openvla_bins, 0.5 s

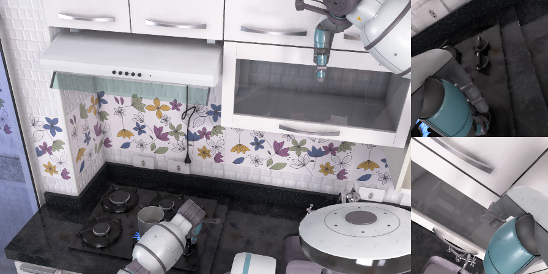R 315 -194 1131, -2 87 50, 22 -48 85, 119, tips 21 -14 152, 30 130 154, 6 130 155. L -49 412 1697, -3 86 50, 10 50 -86, 8, tips 20 -43 152, 29 -67 153, 6 -76 154. Camera 1265, 1 -87 -50

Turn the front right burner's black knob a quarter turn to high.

128 128 128 128 128 128 255 128 128 128 128 128 128 128 128 128 128 110 118 128 128 128 33 127 136 129 128 121 129 128 123 129
